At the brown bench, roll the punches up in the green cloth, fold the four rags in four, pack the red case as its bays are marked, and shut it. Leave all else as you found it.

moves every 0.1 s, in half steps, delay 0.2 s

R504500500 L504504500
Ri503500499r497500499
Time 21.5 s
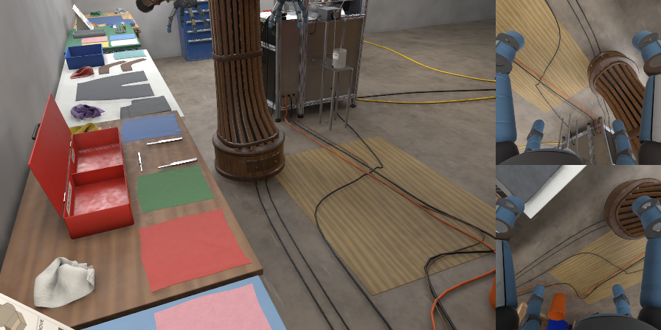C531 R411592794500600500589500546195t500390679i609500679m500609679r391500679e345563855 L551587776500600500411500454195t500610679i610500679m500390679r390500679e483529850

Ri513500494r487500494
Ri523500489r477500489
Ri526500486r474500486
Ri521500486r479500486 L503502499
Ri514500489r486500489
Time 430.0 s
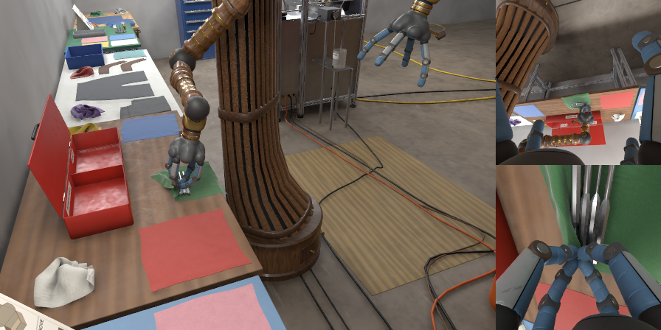C531 R434675520469595489587523456006t500486677i511499676m500512676r488501676e429596628 L615588554466594497573525436195t500610679i646500657m500390679r354500657e660532658

hold
hold
hold
hold
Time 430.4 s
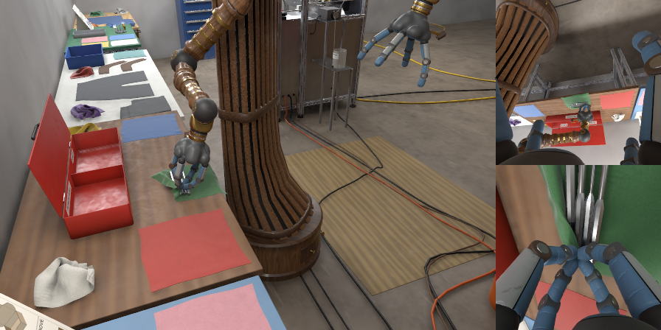C531 R436676521465593487586527456006t500486677i511499676m500512676r488501676e430597628 L615588554466594497573525436195t500610679i646500657m500390679r354500657e660532658

R501498503500500496500
R503498503502500490500
R502498505504500489500
R502500505504500491500t500503499
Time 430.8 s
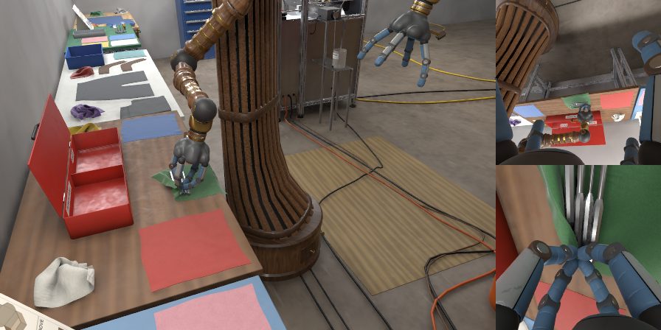C531 R437676521467594488586525456006t500486677i511499676m500512676r488501676e430597628 L615588554466594497573525436195t500610679i646500657m500390679r354500657e660532658

R501500503504500491500t500502499i498501499m500497499r503499499
R503498503504500489500m500498499
R507498505504500489500t500501500i500500501m500499500r501499500
R508500507504500491500t500497500i505500502m500504501r496500501
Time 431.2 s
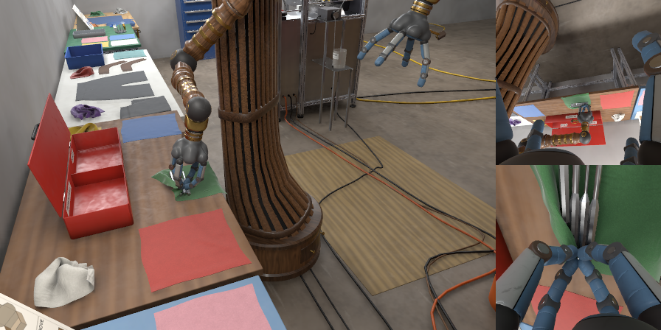C531 R437677521474596491588520457007t500486677i511500676m500512676r488501676e430597628 L615588554466594497573525436195t500610679i646500657m500390679r354500657e660532658

R508500507504500491500t500494501i509500502m500508502r492500502
R508498507502500490500t500495501i507500502m500506502r493500502
R508498507502500490500t500494502i508500502m500508502r492500502
R508500507504500491500t500497501i504500501m500504501r496500501
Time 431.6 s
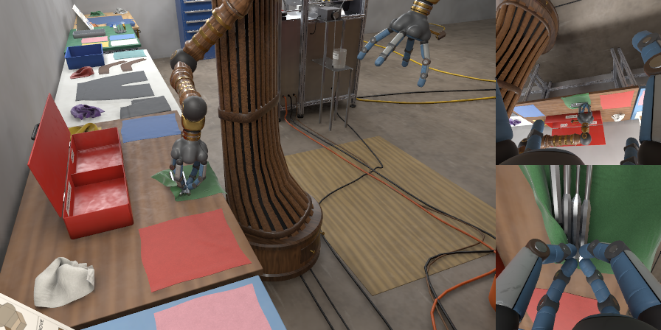C531 R440677522481598493589514457016t500481678i517500677m500517678r483500678e430597628 L615588554466594497573525436195t500610679i646500657m500390679r354500657e660532658

R508500507504500491500t500495500i506500500m500506500r495500500
R508498507504500491500t500498500i502500500m500502500r498500500
R509492510504500489500t500494500i506500500m500506500r494500500
R510486512505500487500t500498500i503500500m500503500r497500500
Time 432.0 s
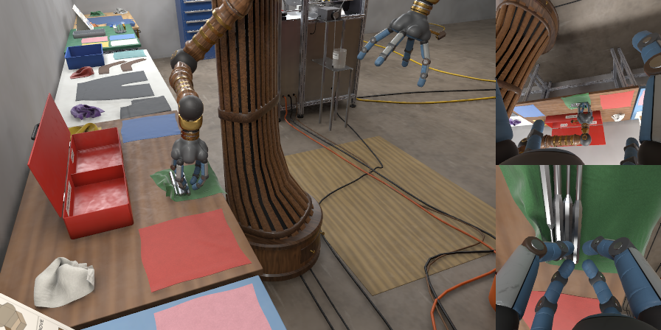C531 R442677523489599496590509457028t500476679i523500678m500524679r477500679e430597628 L615588554466594497573525436195t500610679i646500657m500390679r354500657e660532658

R510482514505500487500t500493500i508500500m500507500r493500500
R507482515505500487500t500498500i503500500m500502500r498500500
R496478518t500494500i506500500m500506500r494500500
R484472520t500498500i502500500m500503500r497500500
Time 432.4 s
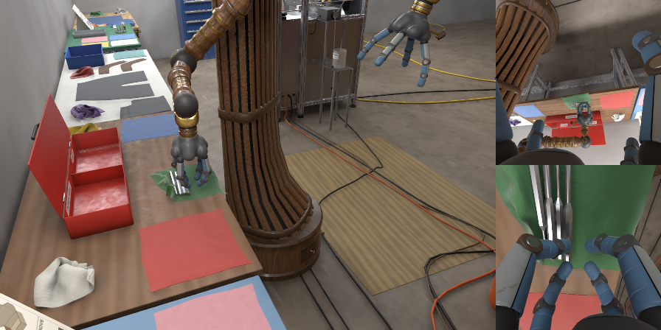C531 R444674525498600499591502458039t500471679i529500678m500529679r471500679e430597629 L615588554466594497573525436195t500610679i646500657m500390679r354500657e660532658

R480468520t500495500i505500500m500506500r494500500
R480468520t500498500i502500500m500503500r497500500
R480468520t500496500i505500500m500504500r496500500
R482472519r497500500
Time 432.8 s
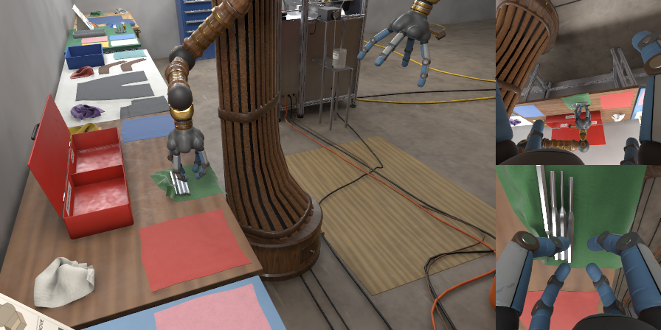C531 R442669529500600500591500458048t500466679i533500678m500534679r466500679e428595632 L615588554466594497573525436195t500610679i646500657m500390679r354500657e660532658

R489482511
hold
hold
hold
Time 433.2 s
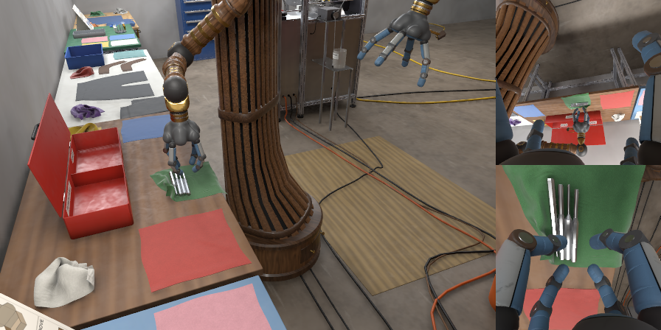C531 R439664532500600500591500458054t500463679i537500679m500537679r463500679e426592636 L615588554466594497573525436195t500610679i646500657m500390679r354500657e660532658

R495504509t500497500i502500500m500503500r497500500
R491510514
R488512515498502499500t500494500i505500500m500506500r494500500
R489512513t500498500i502500500m500503500r498500500
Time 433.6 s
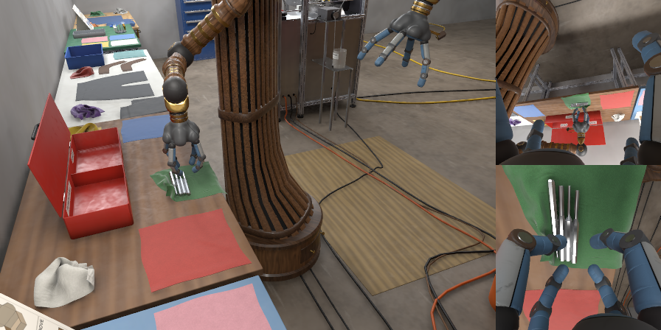C531 R438665532500600500591500458057t500462679i538500679m500538679r462500679e427592636 L615588554466594497573525436195t500610679i646500657m500390679r354500657e660532658

R489512513500502500500t500494500i507500500m500506500r494500500
R489512513t500498500i503500500m500503500r498500500
R489512513500502500500t500493500i507500500m500507500r493500500
R489512513t500498500i502500500m500502500r498500500
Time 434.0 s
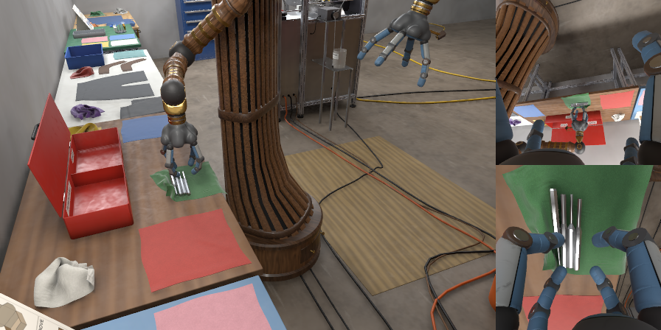C531 R436668535500600500590500456068t500456679i543500679m500543679r456500679e427592639 L615588554466594497573525436195t500610679i646500657m500390679r354500657e660532658

R489512513500502500500t500493500i507500500m500507500r493500500
R489512513t500498500i503500500m500502500r497500500
R489514513500502500500t500493500i507500500m500507500r493500500
R485514511t500498500i502500500m500502500r498500500
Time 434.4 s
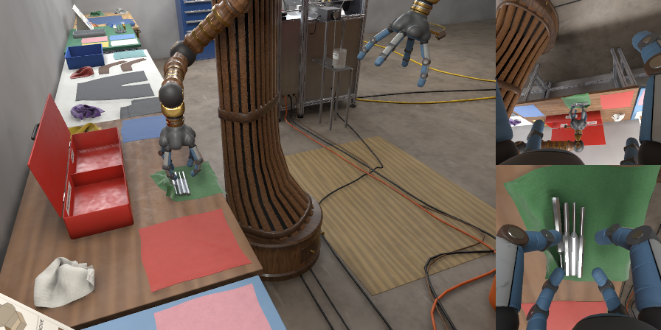C531 R433671537500600500589500455079t500450679i549500679m500549679r451500679e428592641 L615588554466594497573525436195t500610679i646500657m500390679r354500657e660532658

R484514509t500494500i507500500m500507500r493500500
R484512509t500498500i502500500m500503500r498500500
R486512510t500493500i507500500m500507500r493500500
R486512510t500494500i506500500m500507500r494500500
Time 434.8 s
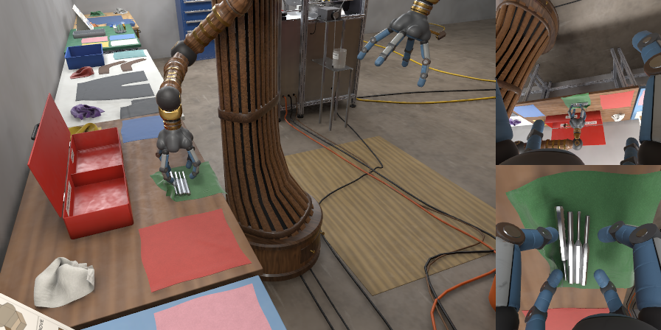C531 R431674539500600500589500455090t500445679i555500679m500554679r445500679e429592642 L615588554466594497573525436195t500610679i646500657m500390679r354500657e660532658

R490512505r494500500
R495512502t500499500i502500500m500502500r498500500
R497510501t500499500i502500500m500502500r498500500
R497510501
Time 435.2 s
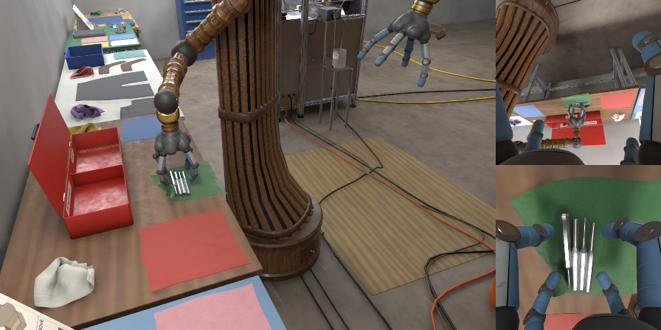C531 R428677540500600500589500455103t500439679i560500679m500561679r439500679e429592643 L615588554466594497573525436195t500610679i646500657m500390679r354500657e660532658

R497510503
R497510503t500501500i500501500m500499500r501500500
R501504503t500505499i495500499m500494499r506500499
Rt500508498i490500498m500490498r511500498e505508498
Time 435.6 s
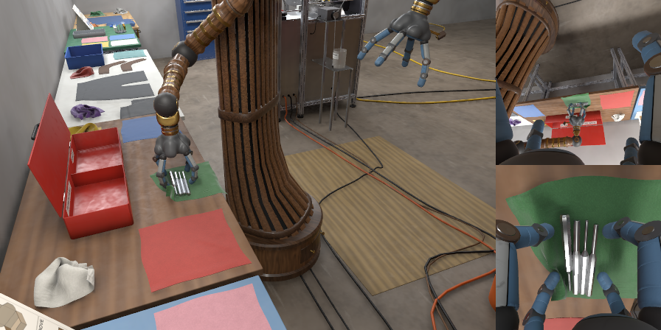C531 R428680540500600500589500455104t500438679i562500679m500562679r438500679e429593643 L615588554466594497573525436195t500610679i646500657m500390679r354500657e660532658

R503498503500498500500t500507498i490500498m500490498
R505498504t500506499i491500499m500492499r508500499
R505498504498498499500t500505500i494500500m500494500r506500500
R505500504t500505500i495500500m500495500r505500500
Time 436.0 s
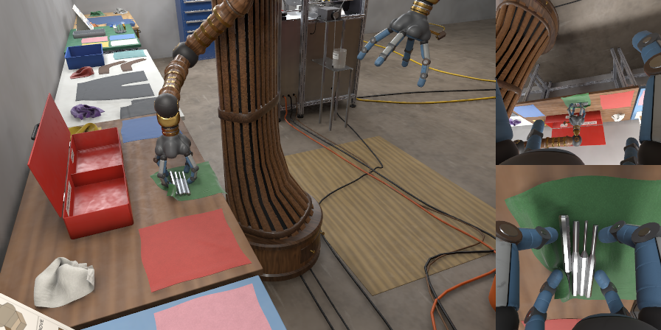C531 R428680540500600500589500455089t500445677i554500677m500554677r447500677e430594643 L615588554466594497573525436195t500610679i646500657m500390679r354500657e660532658

R506500507500498500500t500497502i505500502m500504502r495500502
R508500507r494500502
R509500505500498500500r493501501
R507500505t500498500r496501501
